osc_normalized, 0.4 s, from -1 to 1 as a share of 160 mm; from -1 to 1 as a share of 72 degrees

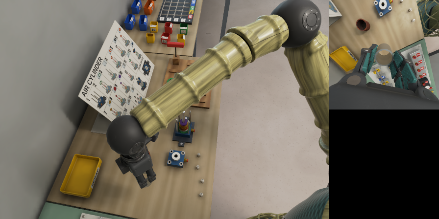R 631 111 220, 0 0 -100, -90 43 1, 45. Base. Camera 403 276 921, 33 -46 -83, -86 -51 -7

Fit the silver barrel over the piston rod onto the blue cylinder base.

[0.033, -0.573, 0.053, 0.000, 0.000, 0.000, 0.36, 0.000, 0.000, 0.000]
